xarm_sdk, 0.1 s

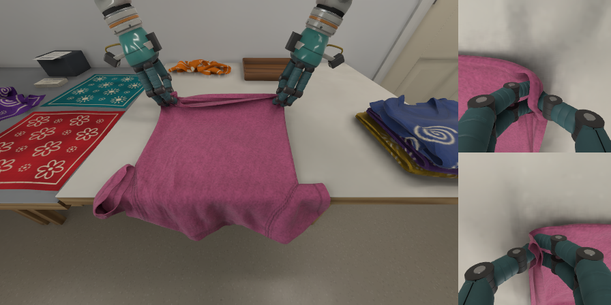R 581 -129 849, -4 31 -95, -100 -2 4, 0, tips 0 -5 143, 12 7 145, -12 8 145. L 582 152 849, -2 -29 -96, 100 -2 -2, 0, tips 0 5 143, 12 -6 146, -12 -7 145. Base. Head 0 45. Camera 189 0 1048, 71 0 -71, 0 -100 0
right.set_servo_cartesian([580.8, -128.9, 848.7, 177.8, 18.1, -89.8])
right.set_gripper_position(0)
right.move_thumb(0.0, -4.5, 142.5)
right.move_index(11.5, 7.0, 144.9)
right.move_middle(-11.5, 7.6, 145.2)
left.set_servo_cartesian([581.7, 152.2, 849.1, -178.9, 17.1, 89.3])
left.set_gripper_position(0)
left.move_thumb(0.0, 5.4, 143.3)
left.move_index(11.5, -6.5, 145.8)
left.move_middle(-11.5, -6.7, 144.9)
base.move(0.0, 0.0, 0.0)
head.move(0.1, 45.1)

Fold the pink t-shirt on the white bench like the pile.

right.set_servo_cartesian([580.8, -129.1, 848.8, 177.8, 18.1, -89.8])
right.move_thumb(0.0, 5.2, 137.5)
right.move_index(11.5, -1.9, 141.0)
right.move_middle(-11.5, -1.6, 141.1)
left.set_servo_cartesian([581.5, 152.2, 849.2, -178.9, 17.1, 89.3])
left.move_thumb(0.0, -5.8, 137.5)
left.move_index(11.5, 3.6, 141.3)
left.move_middle(-11.5, 1.8, 141.0)
base.move(2.9, 0.0, 0.0)
head.move(0.1, 45.0)
